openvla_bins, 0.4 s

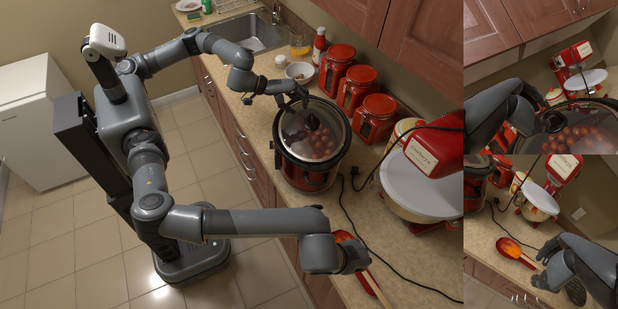R 286 279 751, 11 64 76, 94 -32 14, 29, tips 16 24 124, 26 69 124, 6 69 124, -13 40 66. L 224 -159 984, 61 62 49, -79 44 42, 26, tips 17 -25 123, 25 -68 124, 6 -68 125, -13 -40 66. Camera 1904, -13 -62 -77

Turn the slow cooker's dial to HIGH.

128 128 128 128 128 128 76 128 128 128 128 128 128 128 128 128 128 128 128 87 128 136 50 100 103 71 128 128 128 128 128 128 128 128 128 128 128 128
